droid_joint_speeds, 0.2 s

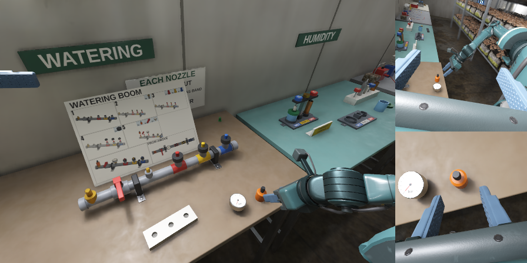R joints 48 94 -82 137 -146 44 59, 356 -332 79, 55 8 -83, 15 -99 0, 52. L joints 42 28 5 116 -59 88 -23, 362 141 449, -8 -99 -7, -100 8 0, 110. Torso joints 457. Base. Camera 113 -24 549, 77 -22 -60, -28 -96 0

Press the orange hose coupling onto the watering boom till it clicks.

[-0.06, -0.42, -0.03, -0.35, -0.15, 0.01, 0.09, 0.53, 0.00, 0.00, 0.00, -0.01, 0.00, 0.00, 0.00, 0.00, 0.000, 0.000, 0.000, 0.00]
